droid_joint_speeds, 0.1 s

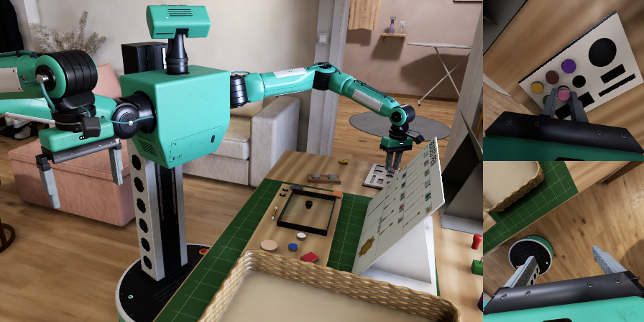R joints 1 112 13 102 115 -98 17, 445 -531 305, 0 0 -100, 0 -100 0, 110. L joints 104 64 -120 75 101 -76 -23, 618 573 37, 0 0 -100, -51 -86 0, 25. Torso joints 537. Base. Camera 1054 -788 624, -61 68 -40, 74 67 1

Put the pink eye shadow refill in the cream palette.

[0.00, 0.00, 0.00, 0.00, 0.00, 0.00, 0.00, 0.00, -0.04, 0.00, 0.00, -0.01, 0.00, 0.03, 0.00, 0.82, 0.000, 0.000, 0.000, 0.00]
